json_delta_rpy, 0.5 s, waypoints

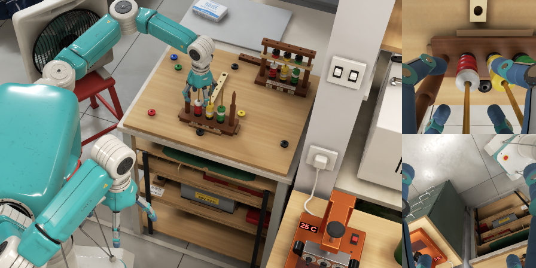R 349 -296 1197, 0 0 -100, 0 100 0, 126, tips 0 -73 123, 72 0 123, 0 72 123, -72 0 123. L 491 403 876, 0 0 -100, 89 46 0, 63, tips 0 38 123, 37 0 123, 0 -38 124, -38 0 123. Base. Camera 543 -1028 2349, -2 65 -76, 100 6 3

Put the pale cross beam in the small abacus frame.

{"right": {"position": {"x": -0.1, "y": 0.0, "z": 0.0}}, "left": {"position": {"x": 4.5, "y": 12.6, "z": 109.7}, "rotation": {"roll": -0.3, "pitch": -0.1, "yaw": -8.2}, "thumb": {"thumb_x": 0.0, "thumb_y": 0.2, "thumb_z": 0.7}, "index": {"index_x": 0.6, "index_y": 0.0, "index_z": 0.6}, "middle": {"middle_x": 0.0, "middle_y": 0.1, "middle_z": 0.0}, "ring": {"ring_x": -1.0, "ring_y": 0.0, "ring_z": -0.1}}, "base": {"forward": -0.3, "left": 0.0, "turn_left": 0.0}}
